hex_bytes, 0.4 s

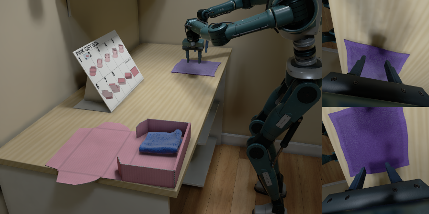R 229 557 1914, -6 98 -17, -95 0 32, 55. L 171 560 1725, 6 99 16, -95 1 32, 54. Base. Camera 1441, -1 44 90, 100 2 0

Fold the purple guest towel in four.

6E5815A678048008297EE7C5842A8681080582681C800800800
